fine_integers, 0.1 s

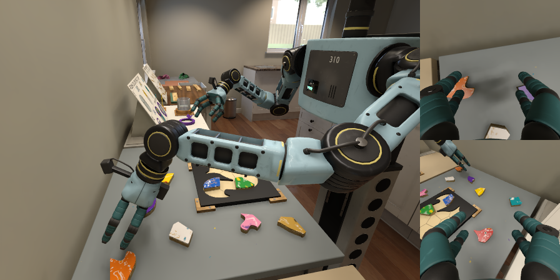R 447 -245 160, 63 53 -57, 64 -76 0, 79, tips 19 -48 131, 19 48 131, -19 48 131, -19 -48 131. L 694 200 66, 48 -8 -88, -17 -99 0, 94, tips 19 55 131, 19 -55 131, -19 -55 131, -19 55 131. Base. Camera 579 593 422, -17 -90 -41, -98 18 1
44714,-24532,16007,-23813,-8696,-12436,7946,1858,-4770,13123,1857,4796,13113,-1857,4773,13067,-1857,-4789,13114,69425,20033,6648,29930,-2557,7728,9412,1857,5507,13091,1857,-5524,13096,-1857,-5524,13096,-1857,5543,13142,0,0,0

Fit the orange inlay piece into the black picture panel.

44699,-24532,16013,-23813,-8696,-12438,7986,1858,-4763,13109,1857,4764,13100,-1857,4802,13065,-1857,-4845,13097,69997,23452,7884,30090,-1913,7752,9464,1857,5522,13088,1857,-5575,13136,-1857,-5576,13136,-1857,5573,13137,-21,-18,0
